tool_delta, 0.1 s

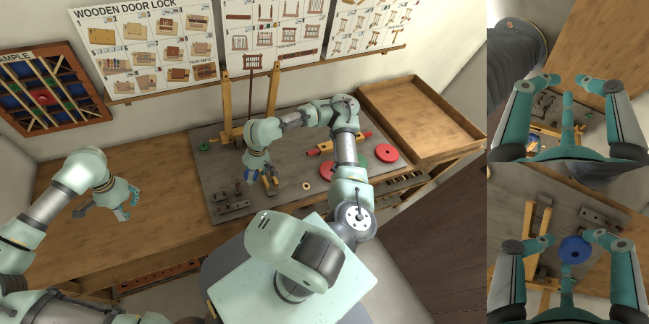R 54 790 483, 0 100 0, -99 0 -16, 53, tips 0 -31 145, 33 15 146, -34 15 146. L -349 706 306, 0 100 0, -98 0 18, 27, tips 0 22 146, 19 -11 146, -19 -11 146. Base. Camera 1780, 1 83 56, 100 -2 0

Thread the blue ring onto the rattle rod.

R499500500500500500485t500500500i488498498m512498498 L499500500500500500501t500500500i500500500m501500500 B504508505
